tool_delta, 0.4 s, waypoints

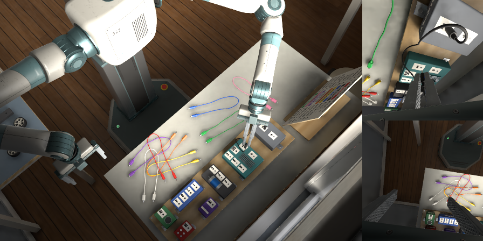R -428 1236 343, 0 100 0, 73 0 68, 128. L 174 1496 517, -18 81 -56, 95 0 -30, 11. Base. Camera 1589, -7 92 39, 100 7 0

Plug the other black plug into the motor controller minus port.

L508498508500500500489 B500500500
